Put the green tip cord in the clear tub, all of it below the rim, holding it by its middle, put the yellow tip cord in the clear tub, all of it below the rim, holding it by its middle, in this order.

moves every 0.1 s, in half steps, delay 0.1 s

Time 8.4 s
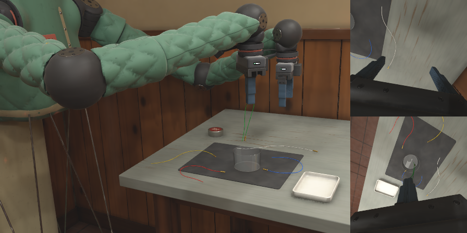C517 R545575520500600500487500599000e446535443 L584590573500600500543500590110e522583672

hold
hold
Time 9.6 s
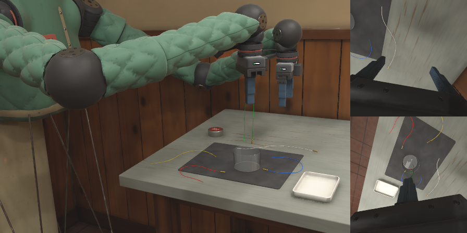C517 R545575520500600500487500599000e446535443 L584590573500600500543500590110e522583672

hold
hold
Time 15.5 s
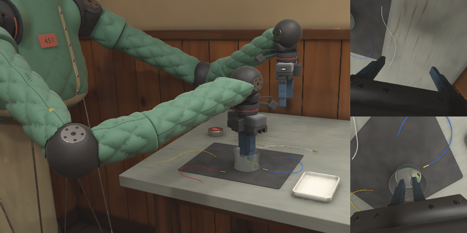C517 R543614522500600499557499418018e438575454 L584590573500600500543500590110e522582672

R485412490e516432472
R483420487e511426468
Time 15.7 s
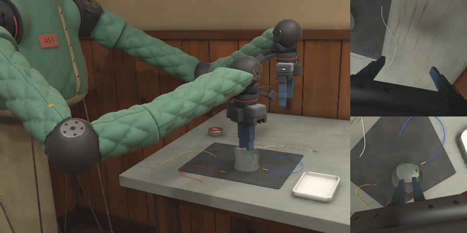C517 R542606521500600499557499418018e439571452 L584590573500600500543500590110e522582672

R487440489e510432473
R489458493e508456486
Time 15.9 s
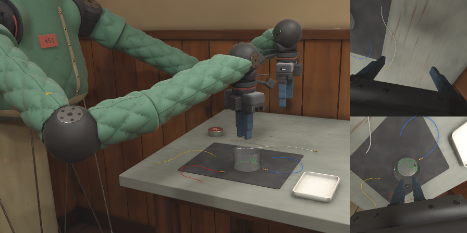C517 R541598520500600499557499418018e439563447 L584590573500600500543500590110e522583672

R493478497e508480498
Re505500504
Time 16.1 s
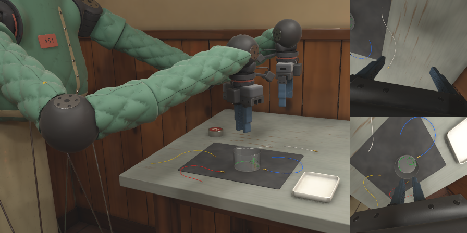C517 R540593519500600499557499418018e440557445 L583589573500600500543500590110e522583672

hold
hold
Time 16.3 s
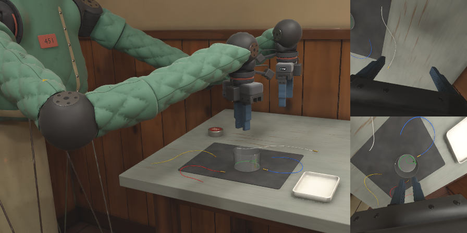C517 R540593519500600499557499418018e440557445 L584590573500600500543500590110e522583672

R496496500
hold
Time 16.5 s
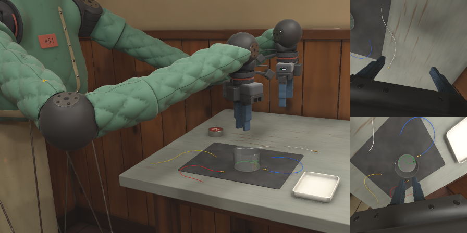C517 R540593519500600499557500418018e440557445 L584590573500600500543500590110e522583672

R497496499
R496498500500498500506
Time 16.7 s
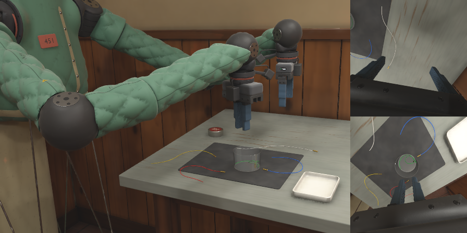C517 R539593519500600499557500418018e440557445 L584590573500600500543500590110e522583672

R480502514
R463508532
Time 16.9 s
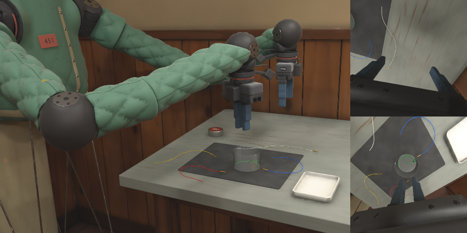C517 R539593519500600499558500418018e440557445 L584590573500600500543500590110e522583672

R442514551
R430518563
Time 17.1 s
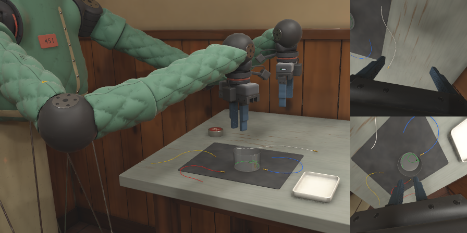C517 R536594522500600499558500419024e439558444 L584590573500600500543500590110e522583672

R421520571e495514503
R421524573e499498498
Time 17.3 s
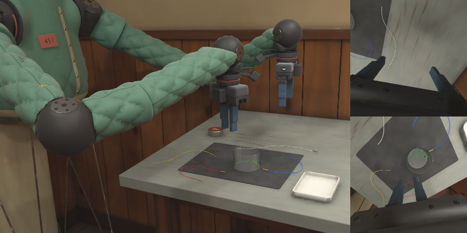C517 R529596528500600499558499418024e438560444 L584590573500600500543500590110e522583673

R421528571e499506503
R423536570e497530511
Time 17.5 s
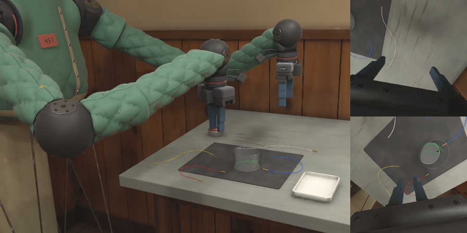C517 R521598536500600499558499418024e437560444 L584589573500600500543500590110e522582673

R428544567e496542516
R432554562
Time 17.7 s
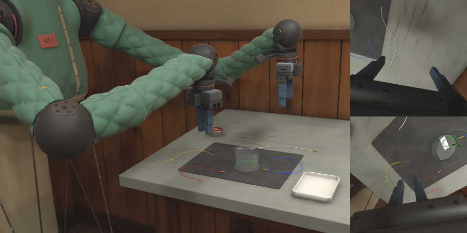C517 R513602543500600499558499418024e437562445 L584590573500600500543500590110e522582672

R440560552
R448562545
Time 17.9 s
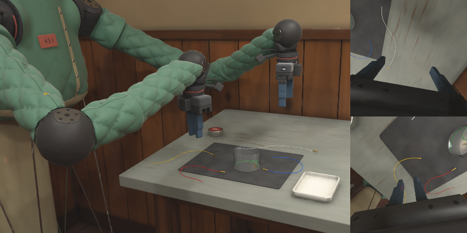C517 R506608549500600499558499418024e436567447 L584590573500600500543500590110e522583672

R463550532
R474536523
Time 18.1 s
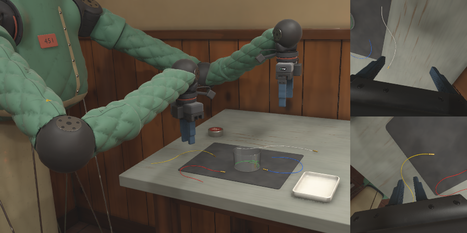C517 R501614554500600499558499418024e435571448 L584590573500600500543500590110e522583672

R487516510
hold
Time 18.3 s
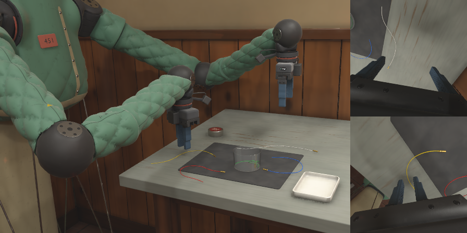C517 R498619557500600499558499418024e434574449 L584590573500600500543500590110e522583672

hold
R497498499
R500502500502502499500
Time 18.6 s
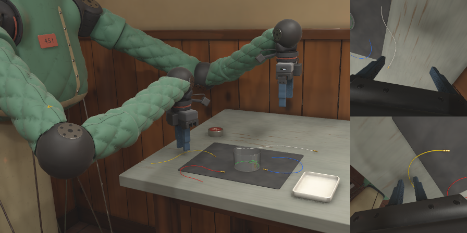C517 R498619557500600499558499418024e434574450 L584590573500600500543500590110e522583672

R503506501
R504506500500502500500
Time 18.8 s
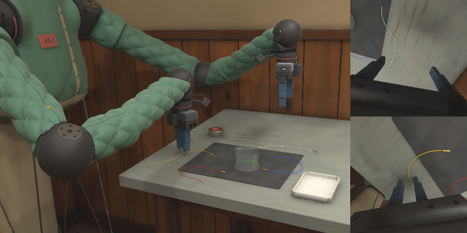C517 R498620557500600500557500418024e434575450 L584590573500600500543500590110e522583672

R504506500
R502508499
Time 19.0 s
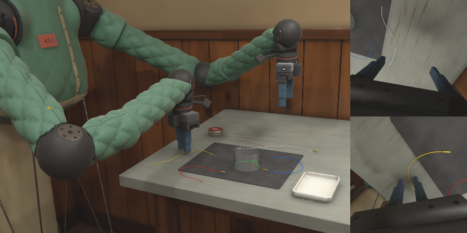C517 R499621557500600500557500418024e434575450 L584590573500600500543500590110e522583672

R497510499
R497510499
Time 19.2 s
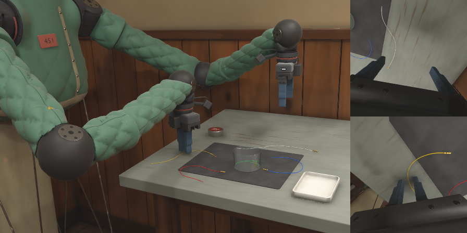C517 R499622557500600500557500418024e434575450 L584590573500600500543500590110e522583672

R497510499
R497498499
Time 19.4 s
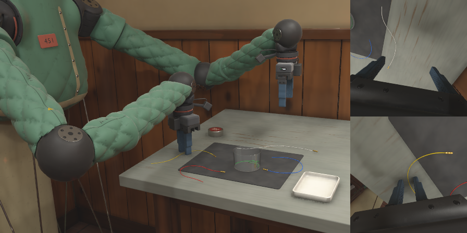C517 R499623557500600500557500418024e434576450 L583589573500600500543500590110e522583672

hold
hold
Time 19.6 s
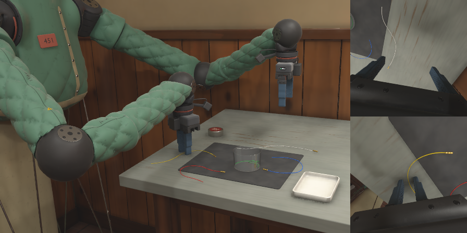C517 R499623557500600500557500418024e434576450 L583589573500600500543500590110e522582672

hold
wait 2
R499498498500500500497
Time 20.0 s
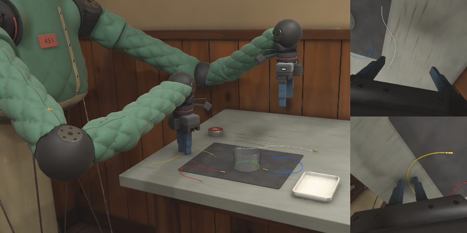C517 R499623557500600500557500418024e434576450 L584590573500600500543500590110e522583672

hold
R497500499
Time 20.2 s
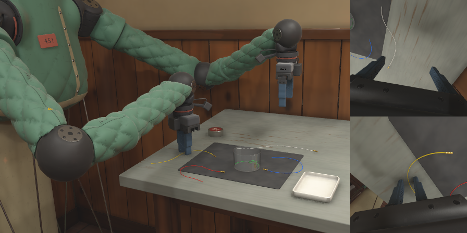C517 R499623557500600500557500418022e434576450 L584590573500600500543500590110e522583672

R498502501500500500497
hold
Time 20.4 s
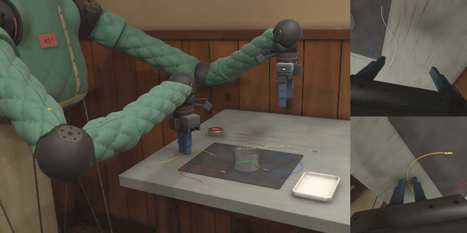C517 R499623557500600500557500418018e434576450 L584590573500600500543500590110e522583672

R497502499500500500497
hold
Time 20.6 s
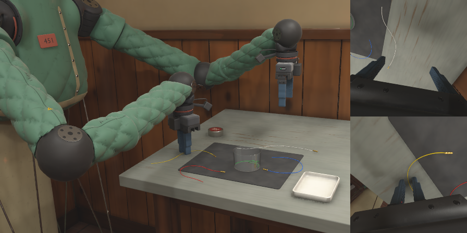C517 R499623557500600500557500418016e434576450 L583589573500600500543500590110e522582672

R497502499500500500497
hold
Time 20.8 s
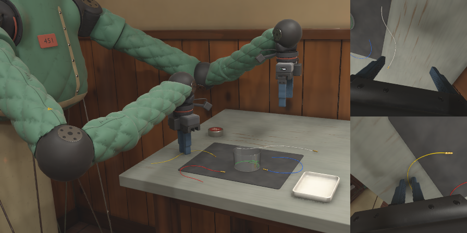C517 R499623557500600500557500418013e434576450 L584590573500600500543500590110e522583672

R497502499500500500497
hold
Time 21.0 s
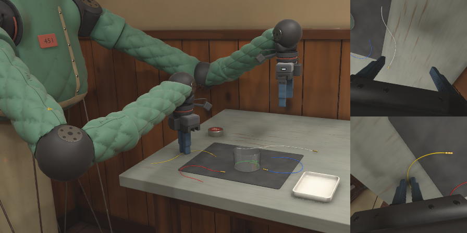C517 R499623557500600500557500418010e434576450 L584590573500600500543500590110e522583672

R497502499500500500497
hold
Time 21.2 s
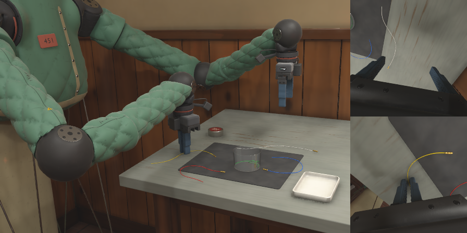C517 R499623557500600500557500418005e434576450 L584590573500600500543500590110e522583672

R498502501500500500497
hold
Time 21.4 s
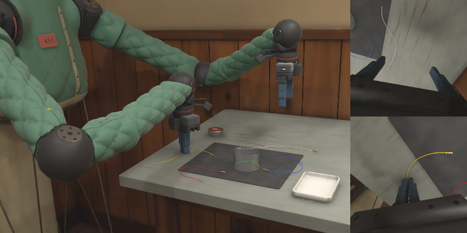C517 R499623557500600500557500418001e434576450 L584590573500600500543500590110e522583672

hold
hold
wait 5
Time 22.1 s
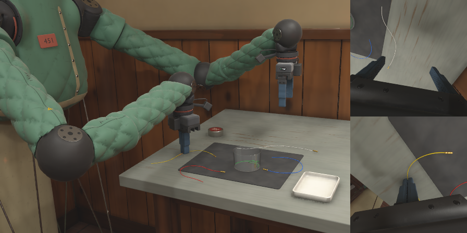C517 R499623557500600500557500418001e434576450 L584590573500600500543500590110e522583672

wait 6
R502494499
R505484497
R517468490
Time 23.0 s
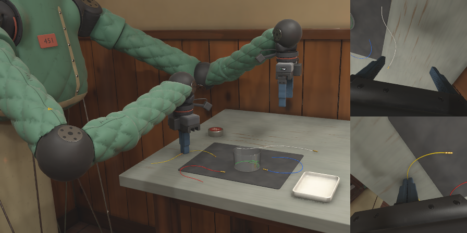C517 R499623557500600500557500418001e434576450 L584590573500600500543500590110e522583672

R528454481
R542440473
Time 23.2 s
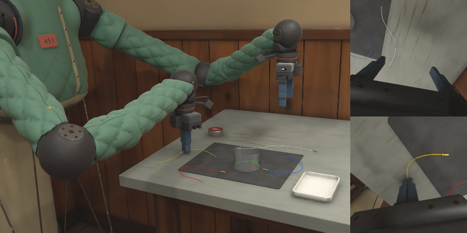C517 R501620556500600500557500418001e435574450 L584590573500600500543500590110e522583672

R550432470
R551424469
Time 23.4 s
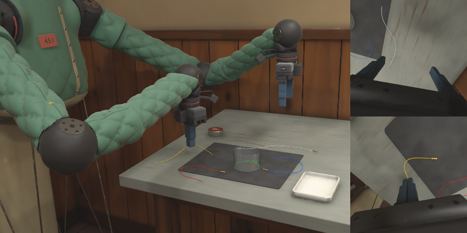C517 R505615554500600500557500418001e437571449 L584589573500600500543500590110e522583672

R548420471
R538416475
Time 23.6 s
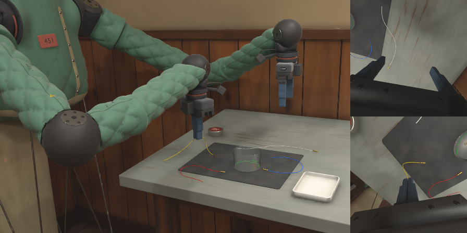C517 R511607551500600500557500418001e439566449 L584590573500600500543500590110e522583672

R532416479e525436492
R528418476e524418486
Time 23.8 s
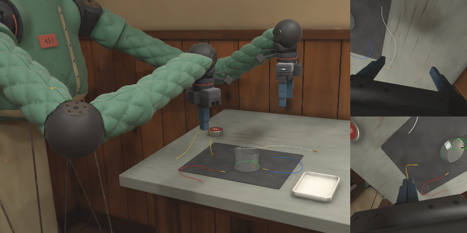C517 R516599548500600500557500418001e441561448 L584590573500600500543500590110e522583672

R534416468e521422488
R544426457
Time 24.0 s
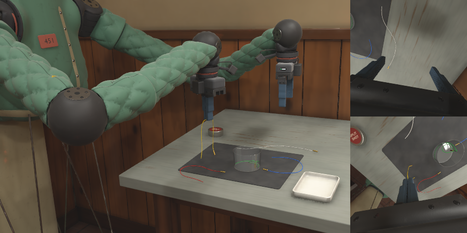C517 R519591546500600500557500418001e444553447 L584590573500600500543500590110e522583672

R556436445
R563448439
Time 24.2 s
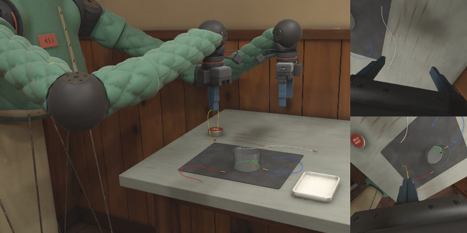C517 R524583542500600500557500418001e445546446 L583589573500600500543500590110e522582672

R567458436
R561474442
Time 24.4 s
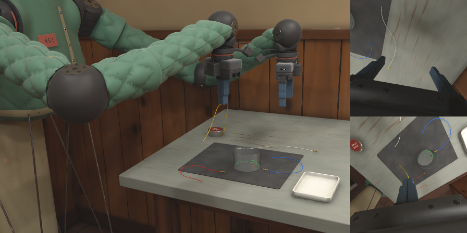C517 R531578536499600500557500418001e446542445 L584590573500600500543500590110e522583672

R552486450
R537492464
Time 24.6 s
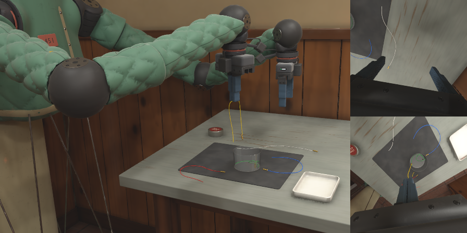C517 R538575530499600500557501418001e446540445 L584590573500600500543500590110e522583672

R522496478
R509496488
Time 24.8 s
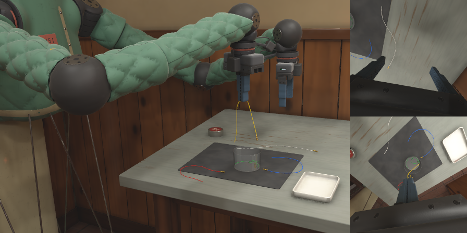C517 R542575526499600500557501418001e447539445 L584590573500600500543500590110e522583672

hold
hold
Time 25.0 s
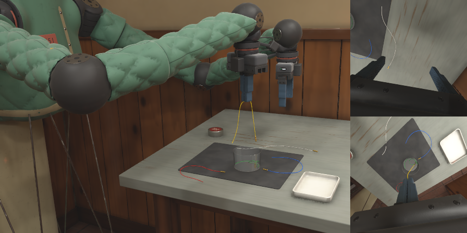C517 R543574525499600500557500418001e447538445 L584590573500600500543500590110e522583673

hold
hold
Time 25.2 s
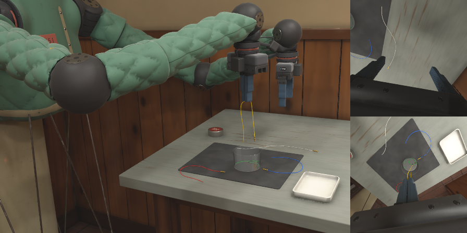C517 R544574524500600500557500418001e447538445 L584589573500600500543500590110e522583673

R497498499
hold
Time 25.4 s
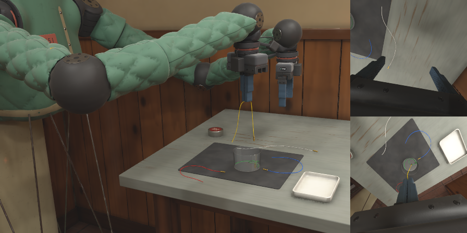C517 R544574524500600500557500418001e447538445 L584590573500600500543500590110e522583673

hold
hold
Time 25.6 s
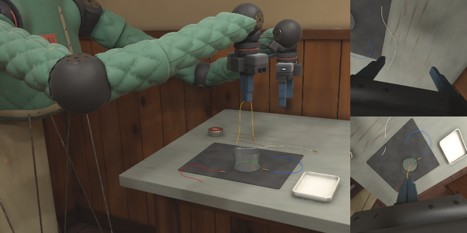C517 R544574524500600500557500418001e447538445 L584590573500600500543500590110e522583673

hold
hold
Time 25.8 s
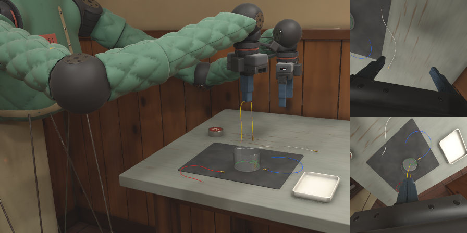C517 R544574524500600500557500418001e447538445 L584590573500600500543500590110e522583673

hold
hold
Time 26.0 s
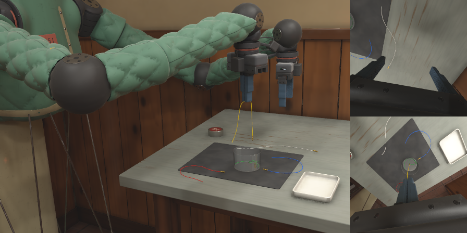C517 R544574524500600500557500418001e447538445 L584590573500600500543500590110e522583673

hold
hold
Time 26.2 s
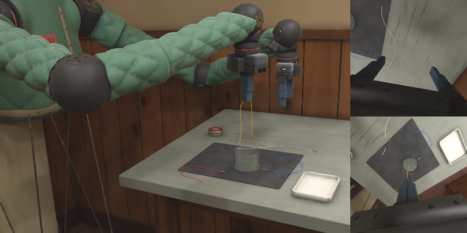C517 R544575524500600500557500418001e447538445 L584590573500600500543500590110e522583673

hold
hold
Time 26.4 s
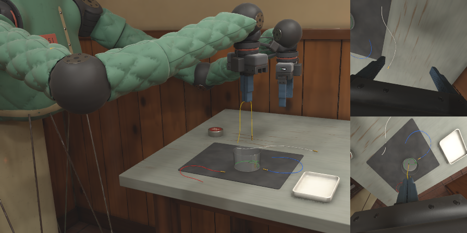C517 R544574524500600500557500418001e447538445 L584590573500600500543500590110e522583673

hold
hold
